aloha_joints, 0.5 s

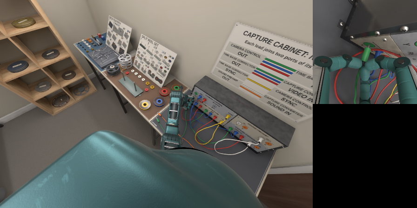R joints -32 24 80 -10 -71 111, 587 175 913, 56 -51 -65, -19 -85 49, 3, tips 0 -15 137, 8 5 135, -4 3 135. Torso joints 732. Base. Camera 80 48 1614, 40 37 -84, 68 -73 0
[-0.565, 0.414, 1.405, -0.173, -1.231, 1.937, 0.02, 0.000, -0.015, 0.137, 0.008, 0.005, 0.135, -0.004, 0.003, 0.135, 0.732, 0.000, 0.000, 0.000]

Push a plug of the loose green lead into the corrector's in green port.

[-0.563, 0.416, 1.399, -0.178, -1.222, 1.913, 0.00, 0.000, -0.008, 0.133, 0.002, 0.001, 0.131, 0.003, -0.001, 0.130, 0.732, 0.000, 0.000, 0.000]
